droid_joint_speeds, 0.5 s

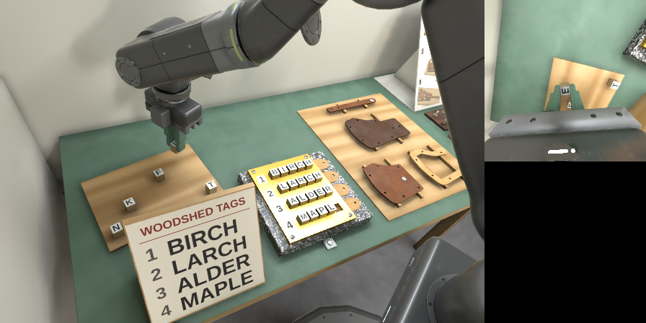R joints -12 58 62 0 60 99, 685 68 66, 0 0 -100, -100 -5 0, 17. Torso joints 481. Base. Camera 300 381 554, 37 -57 -74, -76 -64 10

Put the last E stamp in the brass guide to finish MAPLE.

[0.07, -0.43, 0.74, 0.01, -0.29, 0.23, 1.00, 0.000, 0.000, 0.000, 0.000]
